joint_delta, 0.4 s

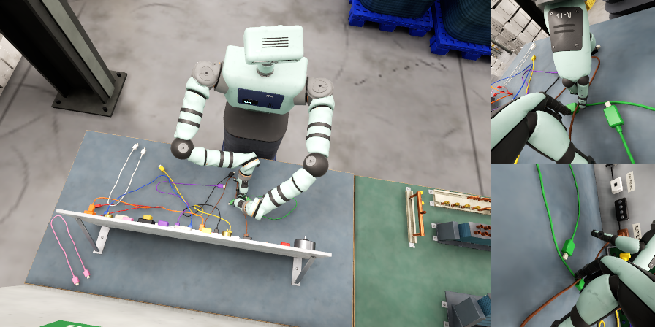R joints 77 27 -90 107 73 -113 110, 421 -38 24, 0 -45 -89, 93 33 -17, 59, tips 13 -10 103, 12 86 105, 5 37 63. L joints 97 24 -113 66 -49 50 87, 501 0 28, 6 14 -99, 34 93 16, 60, tips 13 11 103, 11 -87 104, 6 -36 62. Torso joints 237. Base. Camera 763 -21 1290, -36 0 -93, -14 99 6

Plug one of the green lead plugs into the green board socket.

R512497508505521487506502t501499500i501503499m500500500 L500494493497496497507502t500500500i503496499m500499499 B500500500
